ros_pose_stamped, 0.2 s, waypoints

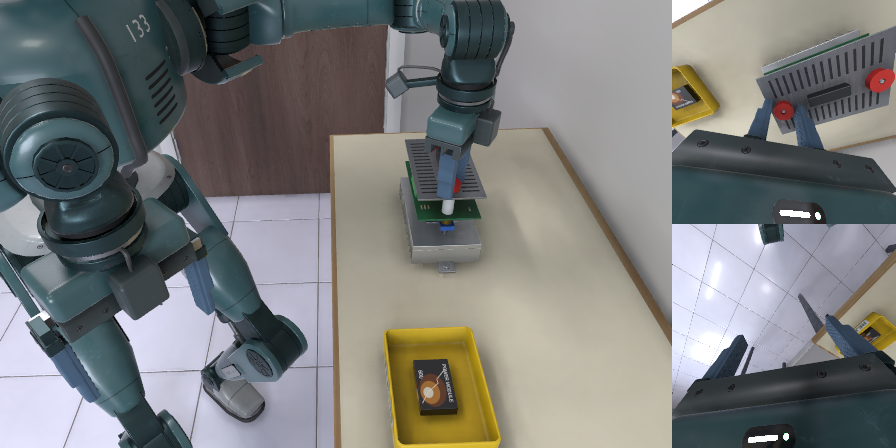R 391 -144 946, 0 0 -100, 0 100 0, 110. L 433 292 891, 0 -1 -100, -18 98 -1, 32. Base. Camera 710 -232 1325, -52 54 -66, 74 67 -3
right_pose: {position: {x: 0.3905, y: -0.1441, z: 0.9460}, orientation: {x: 0.000, y: 1.000, z: 0.002, w: 0.000}}
right_gripper: {position: 0.1100}
left_pose: {position: {x: 0.4331, y: 0.2920, z: 0.8914}, orientation: {x: -0.089, y: 0.996, z: -0.003, w: 0.001}}
left_gripper: {position: 0.0318}
base: {forward: 0.0000, left: 0.0000, turn_left: 0.000}

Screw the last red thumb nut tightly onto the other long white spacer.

right_pose: {position: {x: 0.3906, y: -0.1442, z: 0.9459}, orientation: {x: 0.000, y: 1.000, z: 0.002, w: 0.000}}
left_pose: {position: {x: 0.4332, y: 0.2918, z: 0.8913}, orientation: {x: -0.319, y: 0.948, z: -0.002, w: 0.000}}
